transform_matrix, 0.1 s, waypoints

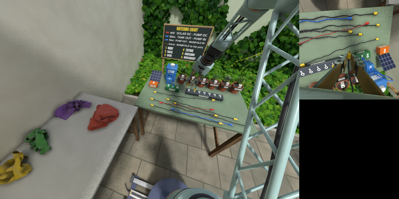R 881 122 217, 18 23 -96, 28 92 27, 15. Base. Camera 56 235 782, 65 22 -73, 31 -95 0
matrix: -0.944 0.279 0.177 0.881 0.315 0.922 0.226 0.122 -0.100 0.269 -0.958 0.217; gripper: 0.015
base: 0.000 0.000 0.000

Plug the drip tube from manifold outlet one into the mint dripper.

matrix: -0.936 0.150 0.318 0.894 0.217 0.958 0.187 0.051 -0.277 0.244 -0.929 0.241; gripper: 0.000
